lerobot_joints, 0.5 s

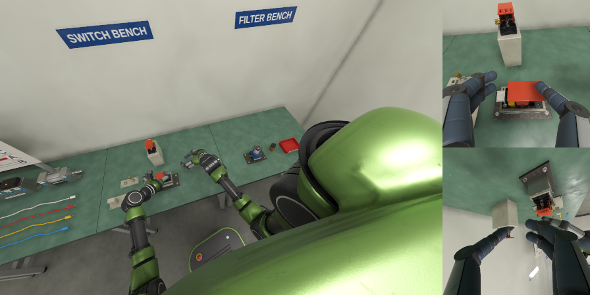R joints -10 -8 106 -12 -35 -101, 580 -76 981, 54 61 -58, -74 67 1, 30, tips 0 -24 145, 12 23 147, -12 23 147. L joints -3 -4 98 51 -64 42, 594 98 948, 80 -15 -58, -28 -95 -13, 63, tips 0 40 145, 12 -39 146, -12 -41 147. Torso joints 737. Base. Camera 95 -37 1732, 50 -29 -82, -51 -86 0
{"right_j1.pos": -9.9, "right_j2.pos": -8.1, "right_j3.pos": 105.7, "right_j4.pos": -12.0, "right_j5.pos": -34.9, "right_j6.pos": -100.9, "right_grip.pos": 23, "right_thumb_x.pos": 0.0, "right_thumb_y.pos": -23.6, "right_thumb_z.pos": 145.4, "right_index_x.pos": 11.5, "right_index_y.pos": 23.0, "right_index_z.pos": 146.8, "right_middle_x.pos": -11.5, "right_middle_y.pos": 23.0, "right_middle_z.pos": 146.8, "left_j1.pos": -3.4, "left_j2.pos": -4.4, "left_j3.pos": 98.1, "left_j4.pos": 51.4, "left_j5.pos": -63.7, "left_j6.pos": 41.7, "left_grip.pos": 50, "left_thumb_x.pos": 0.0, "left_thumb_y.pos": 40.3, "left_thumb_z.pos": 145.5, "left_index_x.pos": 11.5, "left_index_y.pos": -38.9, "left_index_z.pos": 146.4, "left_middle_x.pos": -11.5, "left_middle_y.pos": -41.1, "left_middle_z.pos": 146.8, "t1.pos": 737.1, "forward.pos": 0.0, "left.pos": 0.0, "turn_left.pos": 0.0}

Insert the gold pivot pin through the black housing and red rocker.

{"right_j1.pos": -9.9, "right_j2.pos": -8.1, "right_j3.pos": 105.7, "right_j4.pos": -12.0, "right_j5.pos": -34.9, "right_j6.pos": -100.9, "right_grip.pos": 24, "right_thumb_x.pos": 0.0, "right_thumb_y.pos": -23.7, "right_thumb_z.pos": 145.5, "right_index_x.pos": 11.5, "right_index_y.pos": 22.9, "right_index_z.pos": 146.9, "right_middle_x.pos": -11.5, "right_middle_y.pos": 23.3, "right_middle_z.pos": 147.0, "left_j1.pos": 13.4, "left_j2.pos": 2.9, "left_j3.pos": 85.8, "left_j4.pos": 52.8, "left_j5.pos": -71.3, "left_j6.pos": 15.1, "left_grip.pos": 22, "left_thumb_x.pos": 0.0, "left_thumb_y.pos": 22.8, "left_thumb_z.pos": 145.5, "left_index_x.pos": 11.5, "left_index_y.pos": -23.0, "left_index_z.pos": 146.0, "left_middle_x.pos": -11.5, "left_middle_y.pos": -23.5, "left_middle_z.pos": 146.4, "t1.pos": 737.1, "forward.pos": -0.1, "left.pos": -0.2, "turn_left.pos": 0.0}
